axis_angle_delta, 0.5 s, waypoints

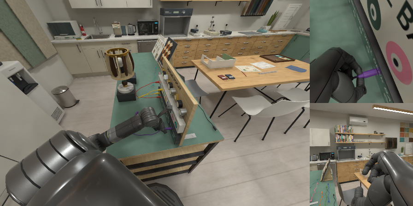R 383 -333 453, 38 79 -49, 78 1 62, 15, tips 17 25 107, 17 68 108, 6 43 75, -10 40 66, -22 39 60. L 371 184 48, 6 -57 -82, -63 -66 42, 0, tips 16 -43 106, 19 -50 108, 7 -45 63, -10 -43 56, -22 -42 51. Base. Head 35 44. Camera 59 46 609, 59 41 -69, 57 -82 0

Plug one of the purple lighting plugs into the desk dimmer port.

right position: 0.0 0.0 0.0; gripper: 1.5; thumb: 0.0 0.0 0.0; index: 0.0 0.0 0.0; middle: 0.0 0.0 0.1; ring: 0.0 0.0 0.0; little: 0.0 0.0 -0.1
left position: -0.7 0.8 -0.3; rotation: 0.42 0.64 -0.64 0.2; thumb: 0.6 -2.4 -2.0; index: 0.6 2.4 -2.3; middle: 0.0 0.0 -0.1; ring: -0.1 -0.1 -0.1; little: 0.1 0.0 0.1
base: 0.0 0.0 0.0
head: -0.1 -0.1
